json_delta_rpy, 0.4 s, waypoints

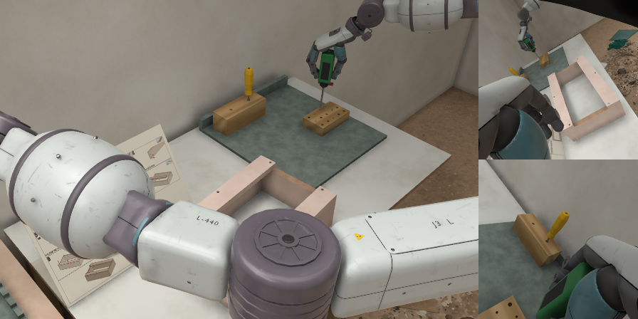R 742 -550 200, 0 0 -100, 96 27 0, 35, tips 22 29 153, 34 85 155, 9 85 155. L 749 474 407, 0 0 -100, 8 100 0, 51, tips 21 -22 153, 30 -93 155, 6 -93 155. Base. Camera 189 902 1078, 40 -66 -63, -85 -52 0

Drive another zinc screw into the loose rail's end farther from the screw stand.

{"right": {"position": {"x": -0.5, "y": 0.2, "z": -8.3}, "grip": 0.17, "thumb": {"thumb_x": 4.8, "thumb_y": 41.9, "thumb_z": -16.0}, "index": {"index_x": -2.2, "index_y": -23.7, "index_z": -7.2}, "middle": {"middle_x": -1.5, "middle_y": -20.4, "middle_z": -8.7}}, "left": {"position": {"x": -0.1, "y": 0.2, "z": -0.2}, "thumb": {"thumb_x": 0.1, "thumb_y": 0.0, "thumb_z": 0.0}, "index": {"index_x": 0.2, "index_y": 0.0, "index_z": 0.2}, "middle": {"middle_x": -0.5, "middle_y": 0.3, "middle_z": 0.0}}, "base": {"forward": -0.1, "left": 0.0, "turn_left": 0.0}}
